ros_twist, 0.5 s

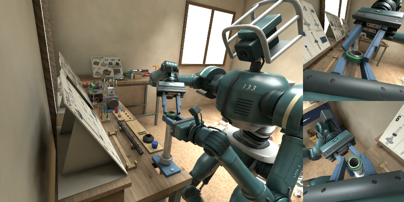R 414 -13 256, 27 71 -65, 94 -35 0, 40. L 415 -23 225, 17 -99 -3, -99 -17 1, 35. Base. Camera 722 462 488, -40 -86 -33, -91 40 7

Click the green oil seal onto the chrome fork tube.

right_twist: {linear: {x: 0.000, y: 0.000, z: -0.004}, angular: {x: 0.00, y: 0.00, z: 0.00}}
right_gripper: {position: 0.037}
left_twist: {linear: {x: -0.020, y: 0.109, z: -0.022}, angular: {x: 0.16, y: 0.02, z: 0.02}}
left_gripper: {position: 0.035}
cmd_vel: {linear: {x: 0.000, y: 0.000}, angular: {z: 0.000}}
